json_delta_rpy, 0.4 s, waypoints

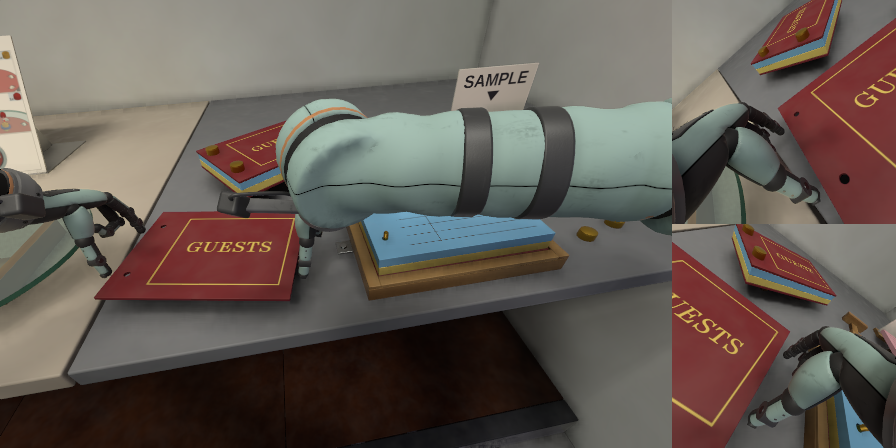R 585 88 38, -1 21 -98, 100 4 0, 50, tips 13 -4 105, 13 81 106, 5 36 62. L 570 347 39, 1 -21 -98, -100 -7 0, 50, tips 13 4 105, 13 -80 105, 5 -36 62. Base. Head 6 16. Camera 296 12 312, 77 10 -63, 10 -99 -4

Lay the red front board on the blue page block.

{"right": {"position": {"x": -0.5, "y": 11.9, "z": -3.8}, "thumb": {"thumb_x": 0.0, "thumb_y": 0.7, "thumb_z": 0.0}, "index": {"index_x": 0.0, "index_y": 0.5, "index_z": -0.4}, "middle": {"middle_x": -0.7, "middle_y": 0.1, "middle_z": -0.3}}, "left": {"position": {"x": 0.7, "y": -12.8, "z": -3.9}, "grip": 0.60, "thumb": {"thumb_x": 0.2, "thumb_y": -1.7, "thumb_z": 0.0}, "index": {"index_x": -0.1, "index_y": -0.1, "index_z": -0.1}, "middle": {"middle_x": 0.0, "middle_y": -0.2, "middle_z": 0.5}}, "head": {"pan": 0.1, "tilt": 0.2}}
